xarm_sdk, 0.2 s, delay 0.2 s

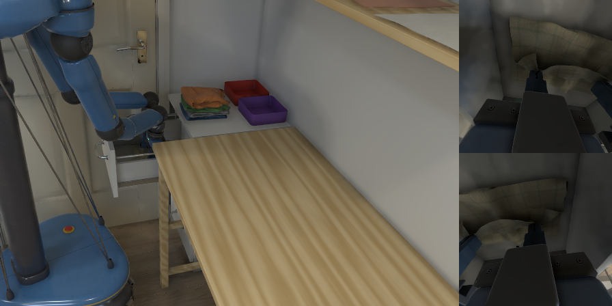R 431 12 603, -16 4 -99, -27 -96 0, 2. L 466 147 603, -15 4 -99, -27 -96 0, 2. Base. Camera -310 -1453 1665, 53 67 -52, 81 -59 7
right.set_servo_cartesian([431.2, 12.4, 603.2, 180.0, 9.3, -15.9])
right.set_gripper_position(14)
left.set_servo_cartesian([466.2, 146.9, 603.0, -179.9, 9.0, -15.7])
left.set_gripper_position(16)
base.move(0.0, 0.0, 0.0)

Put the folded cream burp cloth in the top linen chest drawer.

right.set_servo_cartesian([417.5, 17.8, 591.9, 179.9, 11.5, -15.9])
right.set_gripper_position(0)
left.set_servo_cartesian([454.7, 149.2, 592.1, -179.9, 11.4, -15.2])
left.set_gripper_position(22)
